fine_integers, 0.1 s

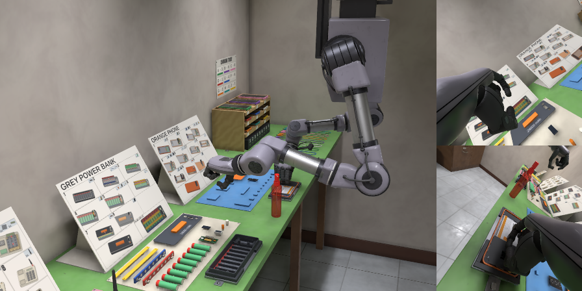R 226 -257 20, 0 0 -100, 29 96 0, 0, tips 15 39 108, 21 50 109, 5 44 68, -12 41 61, -27 38 55. L 428 230 203, 45 -21 -87, -79 36 -50, 10, tips 16 -29 108, 22 -64 110, 5 -43 74, -11 -40 66, -27 -37 59. Base. Camera 89 1575 758, 22 -93 -30, -97 -23 -2
22556,-25674,1965,4642,31035,33,0,1537,3950,10782,2108,4957,10899,500,4376,6830,-1152,4126,6086,-2730,3841,5483,42803,23033,20312,-15027,23543,-6355,1034,1550,-2862,10818,2247,-6444,10968,500,-4349,7426,-1133,-4029,6554,-2700,-3740,5929,0,0,0

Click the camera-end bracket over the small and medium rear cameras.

22555,-25671,1665,4644,31039,41,0,1555,4187,10671,2113,4797,10783,500,4374,6855,-1140,4136,6088,-2727,3833,5484,42776,23009,20324,-15027,23543,-6353,1056,1538,-2793,10838,2271,-6447,10966,500,-4349,7436,-1154,-4031,6518,-2746,-3818,5894,0,0,0
